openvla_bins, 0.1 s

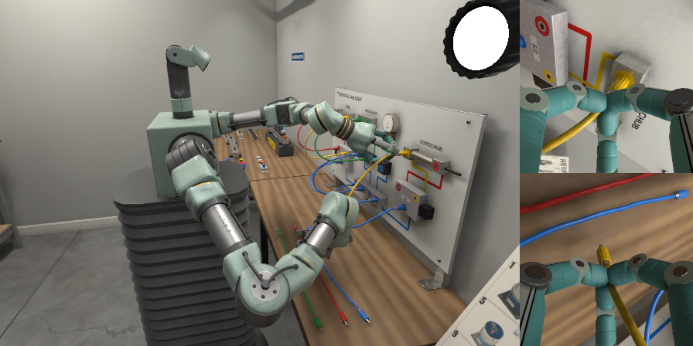R 218 219 909, 12 55 83, 43 -78 45, 0, tips 0 -6 134, 8 4 133, -8 4 133. L 391 -55 866, 90 43 7, 36 -82 45, 0, tips 0 8 134, 8 -4 133, -7 -3 133. Base. Camera 610, -4 -93 -35

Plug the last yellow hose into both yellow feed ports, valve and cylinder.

131 121 121 127 132 115 42 128 128 128 128 128 128 128 128 128 128 128 128 128 128 128 42 128 128 128 128 128 128 128 128 128 128 128 128
